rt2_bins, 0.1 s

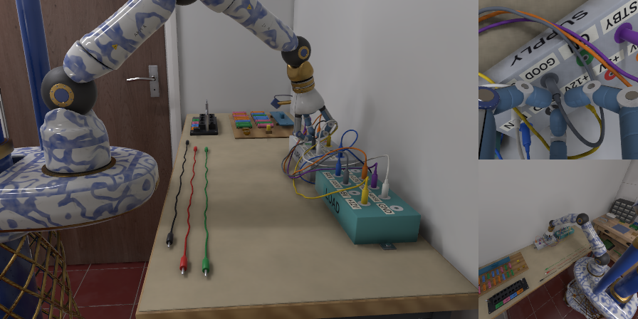R 656 162 940, 29 17 -94, 82 47 34, 16, tips 0 -16 132, 14 8 133, -14 8 133. Base. Camera 361 -862 1215, 8 95 -31, 100 -8 0

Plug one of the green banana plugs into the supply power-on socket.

0 120 129 137 128 130 119 206 128 128 128 128 128 128 128 128 128 128 128 128
